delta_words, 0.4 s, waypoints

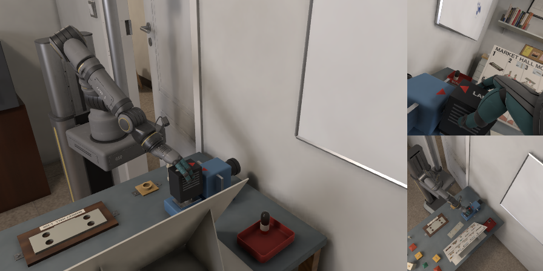R -68 562 823, 44 89 8, 52 -18 -84, 54, tips 13 6 105, 18 72 105, 3 72 105. Base. Camera 700, -1 47 88, 100 3 0

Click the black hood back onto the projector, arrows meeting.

R down 26 tipaway 0 close 14t502528496i500484499m500492499 B500500500
